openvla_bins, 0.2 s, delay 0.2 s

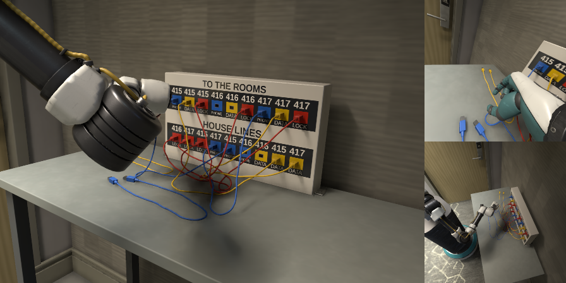R -229 -6 973, -37 80 47, -9 -53 84, 15, tips 15 26 125, 15 68 126, 6 43 74, -10 40 66, -21 39 60. Base. Camera 1219, 3 -97 -26

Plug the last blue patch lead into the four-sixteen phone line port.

131 146 126 111 149 155 39 128 128 128 128 128 128 128 128 128 128 128 128 128 128 128 128 128 128
